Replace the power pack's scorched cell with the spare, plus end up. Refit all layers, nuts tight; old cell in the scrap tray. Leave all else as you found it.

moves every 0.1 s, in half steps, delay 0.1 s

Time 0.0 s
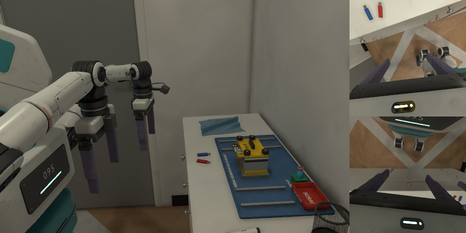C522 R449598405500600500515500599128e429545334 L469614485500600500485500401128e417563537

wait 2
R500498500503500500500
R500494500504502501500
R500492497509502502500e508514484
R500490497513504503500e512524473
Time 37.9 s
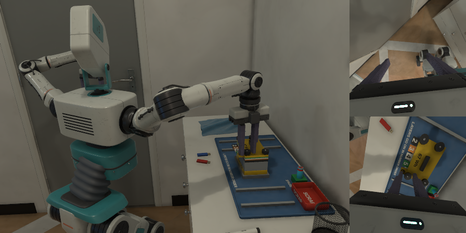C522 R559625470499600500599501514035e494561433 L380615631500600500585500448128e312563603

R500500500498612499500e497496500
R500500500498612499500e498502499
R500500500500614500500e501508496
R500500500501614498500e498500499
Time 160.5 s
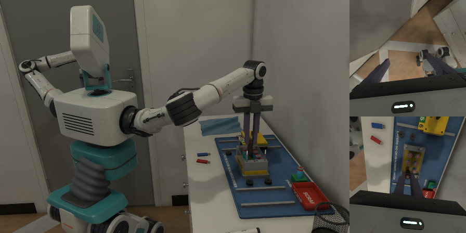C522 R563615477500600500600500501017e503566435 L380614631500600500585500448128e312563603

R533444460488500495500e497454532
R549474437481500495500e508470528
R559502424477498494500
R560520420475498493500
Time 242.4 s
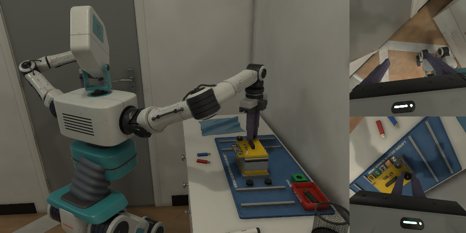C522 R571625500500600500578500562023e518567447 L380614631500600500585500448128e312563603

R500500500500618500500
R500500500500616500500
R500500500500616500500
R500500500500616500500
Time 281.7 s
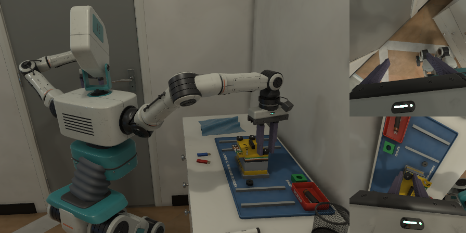C522 R575625470500600500406500465034e504554445 L380614631500600500585500448128e312563603

R500500500500384500500
R500500500500384500500
R500500500500384500500
R500500500500384500500
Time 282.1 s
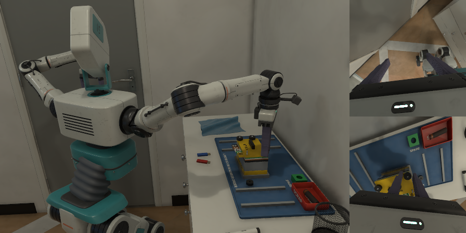C522 R575625470500600500469500405034e506561441 L380614631500600500585500448128e312563603

R500500500500384500500
R500500500500382500500
R500502500500382500500
R500502500500384500500
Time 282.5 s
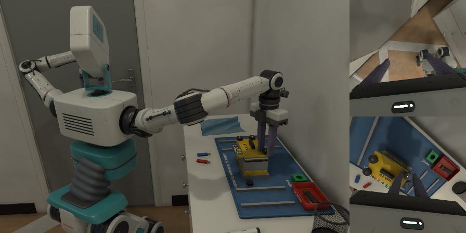C522 R575625470500600500555500417034e508567438 L380614631500600500585500448128e312563603

R500500500500384500500
R500500500500384500500
R500500500500384500500
R499500502500384500500
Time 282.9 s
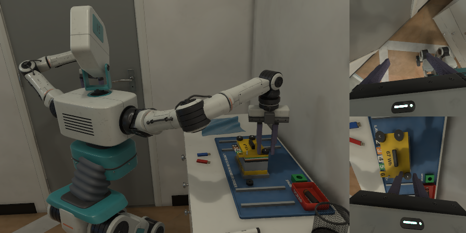C522 R575625470500600500600500491034e509572437 L380614631500600500585500448128e312563603

R500500500500384500500e503504500
R500500500500382500500e496488502
R500500500500382500500
R500500500500388500500
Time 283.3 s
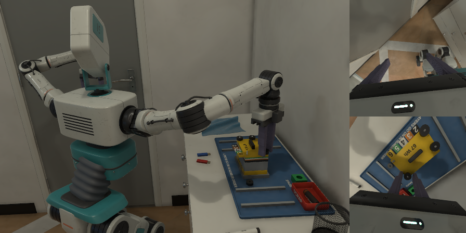C522 R575625470500600500569500572034e510573436 L380614631500600500585500448128e312563603

R500500500500410500500e499494502
R500500500500436500484
R500498500498464499500
hold
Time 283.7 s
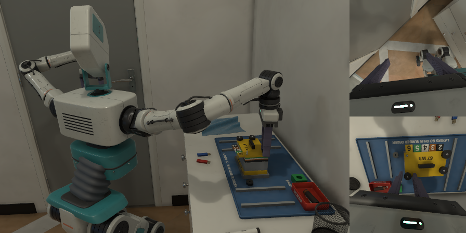C522 R575625470500600500515500599030e510573436 L380614631500600500585500448128e312563603

R500500500
R500500500500510500500
R500500500500550500493
R500500500500594500504
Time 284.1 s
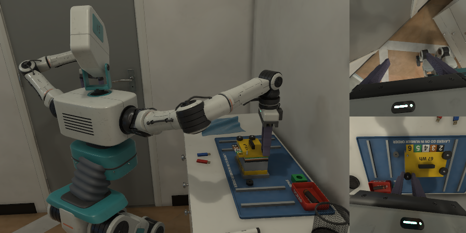C522 R575625470500600500521500598024e510573436 L380614631500600500585500448128e312563603

R500500500500614500500
R500500500500616500500
R500500500500616500500
R500500500500616500500
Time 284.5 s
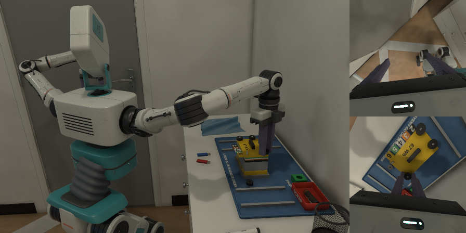C522 R575625470500600500588500548024e508568438 L380614631500600500585500448128e312563603

R500500500500616500500
R500500500500618500500
R500500500500618500500
R500500500500616500500
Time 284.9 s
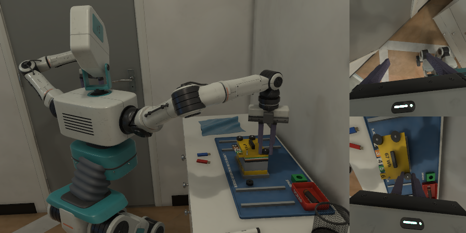C522 R575625470500600500592500461024e507562440 L380614631500600500585500448128e312563603

R500500500500616500500
R500500500500616500500
R500500500500616500500
R500502500500618500500e492460532
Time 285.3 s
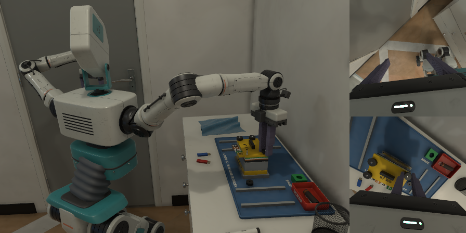C522 R575625470500600500528500404024e505555444 L380614631500600500585500448128e312563603

R500500500500618500500
R500500500500616500500
R500500500500616500500e498482519
R500500500500616500500e499498504
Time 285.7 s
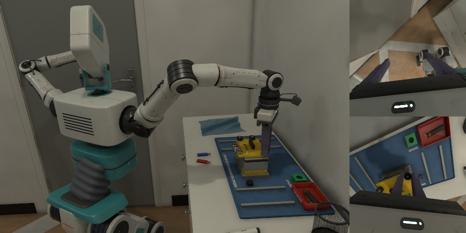C522 R575625470500600500442500419024e503546452 L380614631500600500585500448128e312563603

R500500500500616500500e500502497
R500500500500616500500e501504496
R500500500500616500500e500498503
R500500500500616500500e501496506
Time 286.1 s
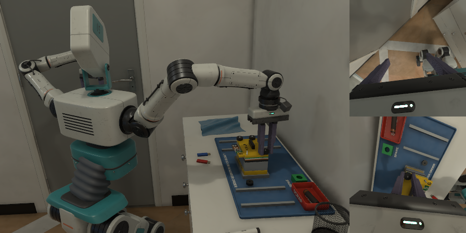C522 R575625470500600500400500494024e503546452 L380614631500600500585500448128e312563603

R500502500500618500500
R500502500500614500510
R500500500499592502500
R500500500499566502500e502486523
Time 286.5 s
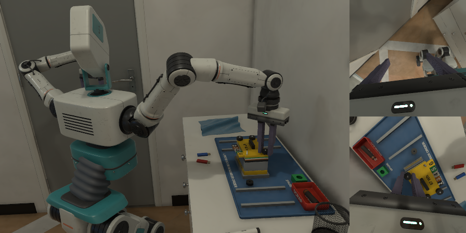C522 R575625470500600500431500572025e503542457 L380614631500600500585500448128e312563603

R500500500500536500500
hold
hold
R500500500500500500500
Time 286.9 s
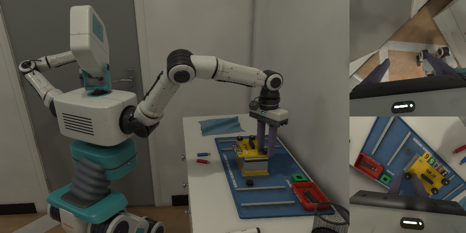C522 R575625470500600500450500586034e503540460 L380614631500600500585500448128e312563603

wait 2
R500500500500450500500
R500500500500400500500e502536450
R500500500500384500500e504550439
R500500500500384500500
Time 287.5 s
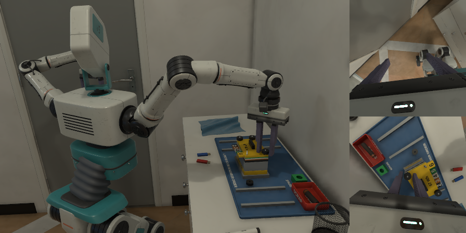C522 R575625470500600500415500552034e503544454 L380614631500600500585500448128e312563603

R500500500500384500500
R500500500500384500500
R500502500500384500500
R500502500500384500500
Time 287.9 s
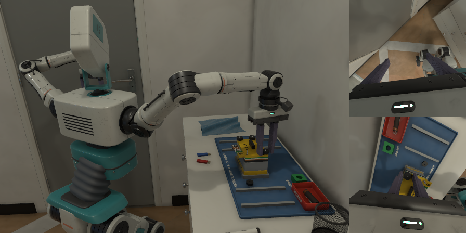C522 R575625470500600500406500466034e504553446 L380614631500600500585500448128e312563603

R500500500500384500500
R500500500500384500500
R500500500500384500500
R500500500500382500500
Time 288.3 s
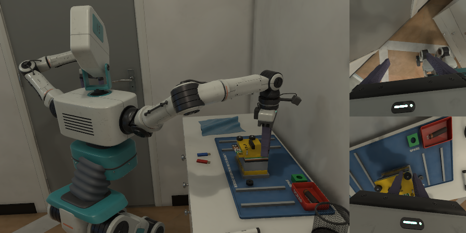C522 R575626470500600500468500405034e506560441 L380614631500600500585500448128e312563603

R500500500500382500500
R500500500500384500500
R500500500500384500500
R500500500500384500500
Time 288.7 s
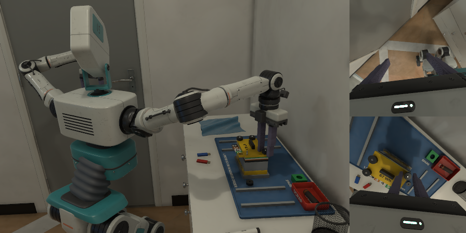C522 R575625470500600500554500416034e508566438 L380614631500600500585500448128e312563603

R500500500500384500500
R500500500500384500500
R500500500500384500500
R500500500500384500500
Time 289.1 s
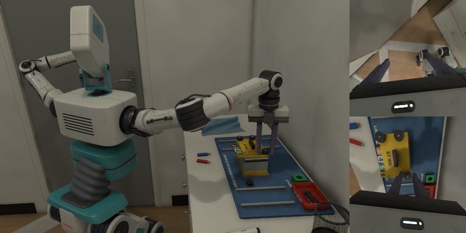C522 R575625470500600500599500490034e509571437 L380614631500600500585500448128e312563603

R502502501500382500500
R500502500499382502500e504504501
R500500500499384502500e497488503
R500498500500388500500
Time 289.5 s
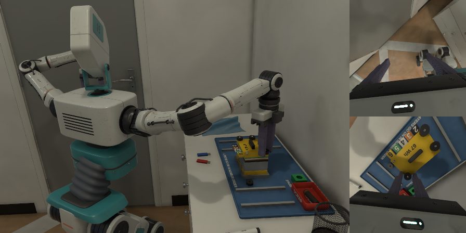C522 R575626470500600500570500572034e510574436 L380614631500600500585500448128e312563603

R500500500500410500500
R500502500500436500484
R500500500500466500500
hold
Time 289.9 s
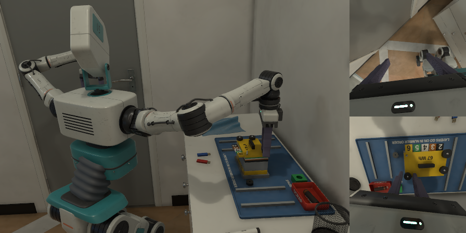C522 R575626470500600500516500599034e510574436 L380614631500600500585500448128e312563603

hold
hold
hold
R500500500500508500492
R500500500500550500500
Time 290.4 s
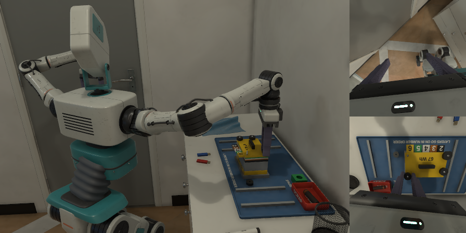C522 R575626470500600500516500599025e510575436 L380614631500600500585500448128e312563603

R500500500500594500500
R500500500500612500500
R500500500500616500500
R500500500500618500500
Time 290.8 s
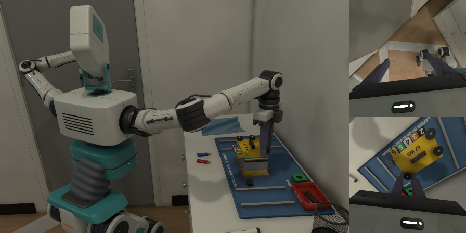C522 R575626470500600500575500566025e509571437 L380614631500600500585500448128e312563603

R500500500500618500500
R500500500500618500500
R500500500500618500500
R500500500500616500500
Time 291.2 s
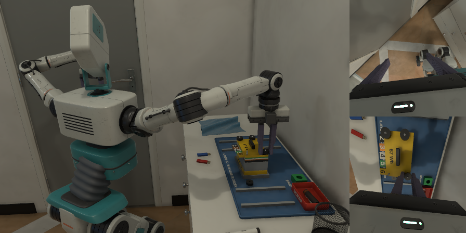C522 R575626470500600500598500482025e508566438 L380614631500600500585500448128e312563603

R500500500500616500500
R500500500500618500500e493476512
R500500500500618500500
R500500500500618500500
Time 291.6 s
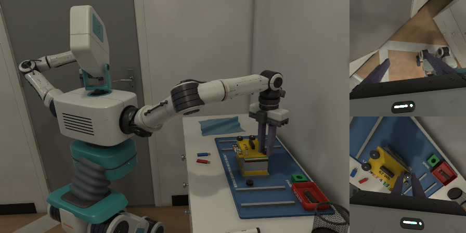C522 R575626470500600500547500412025e506560441 L380614631500600500585500448128e312563603

R500500500500618500500
R500500500500618500500
R500500500500618500500
R500500500500618500500
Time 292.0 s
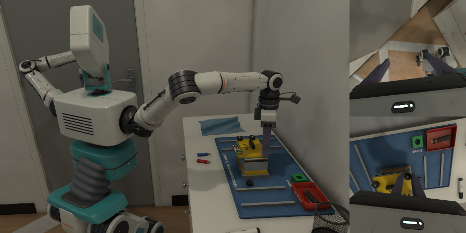C522 R575626470500600500461500408025e504553446 L380614631500600500585500448128e312563603

R500500500500618500500
R500500500500620500500e495478525
R500500500500620500500e498492509
R500500500500618500500e500500500
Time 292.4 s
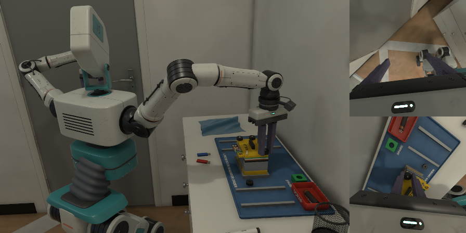C522 R575626470500600500403500474024e503546452 L380615631500600500585500448128e312563603

R500500500500618500500e501496506
R500500500500620500500
R500500500500616500500
R500500500500596500500
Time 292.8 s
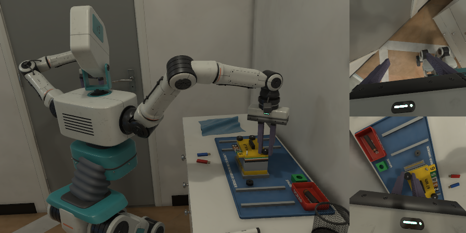C522 R575626470500600500419500558023e503544455 L380614631500600500585500448128e312563603

R500500500500570500500
R498500499500540500500e502494510
hold
R500500500
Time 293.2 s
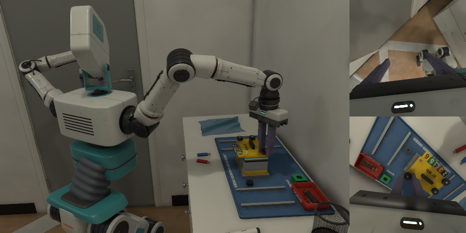C522 R575626470500600500450500587025e503540460 L380614631500600500585500448128e312563603

hold
R500500500500504500500
R500500500500520500500
R500500500500536500500
R500500500500528500500
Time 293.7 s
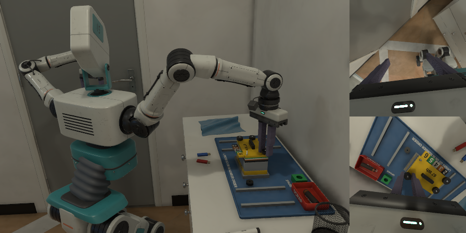C522 R575626470500600500456500590025e503540461 L380614631500600500585500448128e312563603

hold
hold
R500500500500500500510
hold
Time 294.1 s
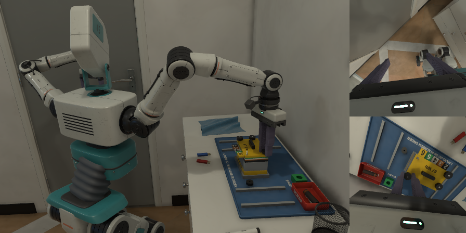C522 R575626470500600500467500595024e503539463 L380614631500600500585500448128e312563603

hold
hold
R500500500500492500500
R500500500500456500500
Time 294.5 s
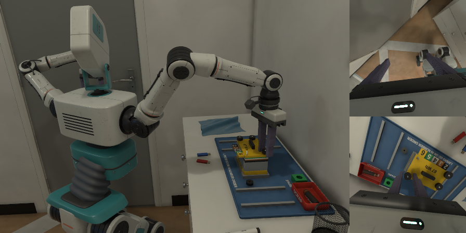C522 R575626470500600500467500594034e503539463 L380614631500600500585500448128e312563603

R500500500500416500500
R500502500500400500500e503538446
R500500500500396500500e505548440
R500500500500396500500
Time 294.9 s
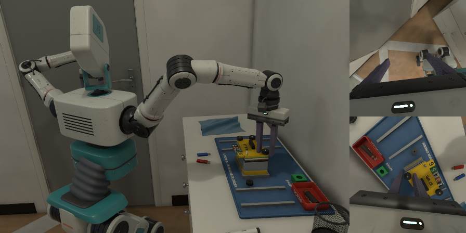C522 R575626470500600500418500557034e503544455 L380615631500600500585500448128e312563603

R500500500500398500500
R500500500499398502500
R500500500499396502500
R500500500500396500500
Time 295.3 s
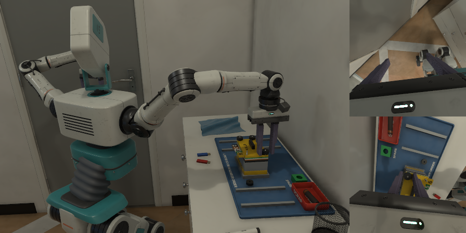C522 R575626470499600500402499481034e504552447 L380614631500600500585500448128e312563603

R500500500501396498500
R500500500500396500500
R500500500500400500500e508532481
R500502500500420500500
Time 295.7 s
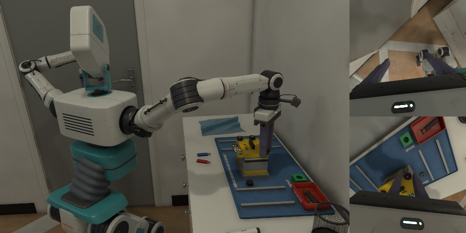C522 R575626470500600500446500416034e506558442 L380614631500600500585500448128e312563603

R500502500500442500484
R500500500500470500500
R500500500500492500500
hold
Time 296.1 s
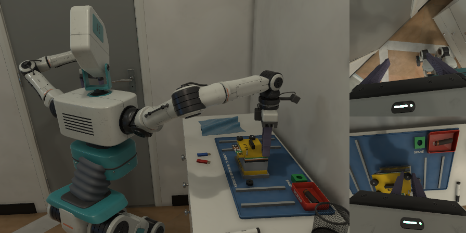C522 R575626470500600500479500402025e507562440 L380614631500600500585500448128e312563603

R500500500500506500500
R500500500500544500492
R500500500500586500500
R500500500500602500500
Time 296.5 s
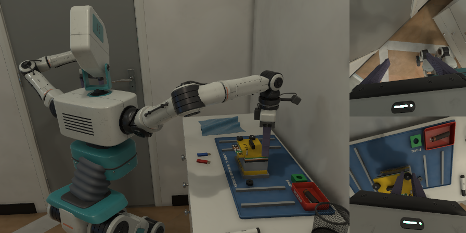C522 R575626470500600500457500410025e506561441 L380614631500600500585500448128e312563603

R500500500500604500500
R500500500500606500500e493472518
R500500500500608500500
R500500500499608502500
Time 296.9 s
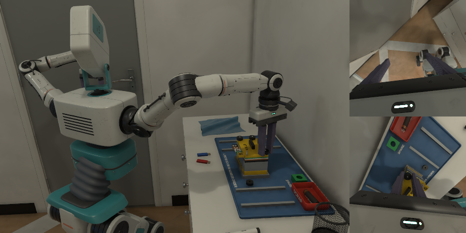C522 R575626470500600501406500467025e505555444 L380614631500600500585500448128e312563603

R500500500499606502500
R500500500500606500500
R500500500500608500500e496472527
R500500500500606500500
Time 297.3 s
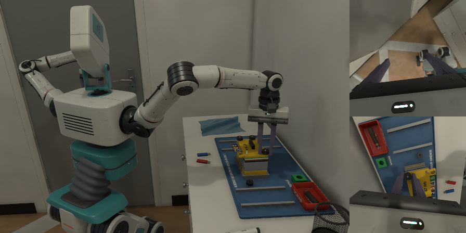C522 R575626470500600500411500545025e503548451 L380614631500600500585500448128e312563603

R500500500500602500500
R498500499500584500500
R500500500500562500500
R500500500500534500500
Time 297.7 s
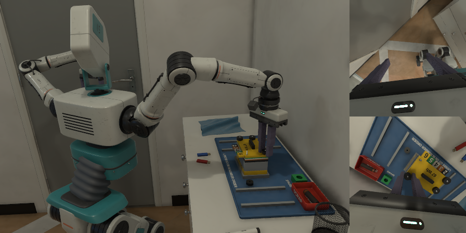C522 R575626470500600500458500591025e503542458 L380614631500600500585500448128e312563603

hold
hold
R500500500500500500510
hold
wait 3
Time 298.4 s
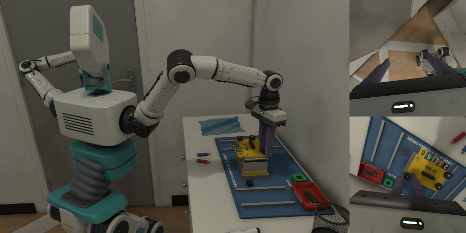C522 R575626470500600500467500594024e503541459 L380614631500600500585500448128e312563603

hold
R500500500500494500500
R500500500500456500500
R500500500500416500500
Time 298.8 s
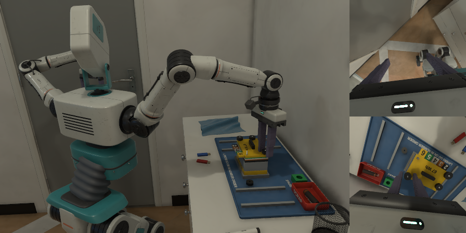C522 R575626470500600500465500594035e503541459 L380614631500600500585500448128e312563603

R500500500500400500500e503534458
R500500500500396500500
R500500500500396500500
R500500500500398500500
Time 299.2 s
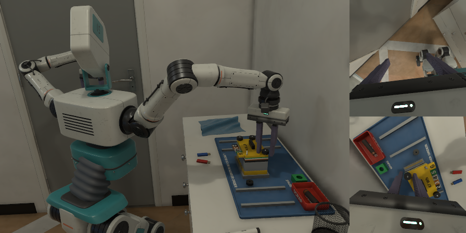C522 R575626470500600500412500548035e503547451 L380614631500600500585500448128e312563603

R500500500500398500500
R500500500500396500500
R500500500500396500500
R500500500500396500500
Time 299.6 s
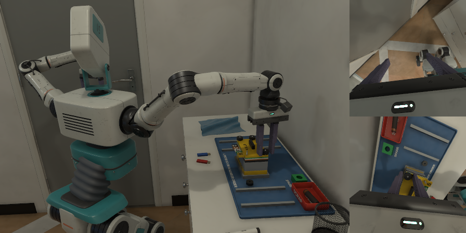C522 R575626470500600500404500471035e504554445 L380614631500600500585500448128e312563603

R500500500500396500500
R500500500498400499500
R500500500498420499500
R500502500500442500483
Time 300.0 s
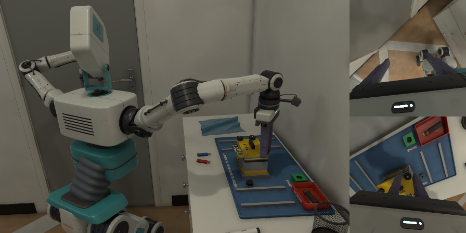C522 R575626470500600500454500411035e506560441 L380614631500600500585500448128e312563603

R500502500500468500500
hold
hold
R500500500500508500500e504504498
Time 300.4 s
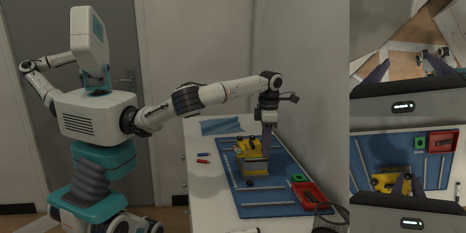C522 R575626470500600500480500402025e506562440 L380614631500600500585500448128e312563603

R500500500500546500492
R500500500500586500500
R500500500500602500500
R500500500500604500500
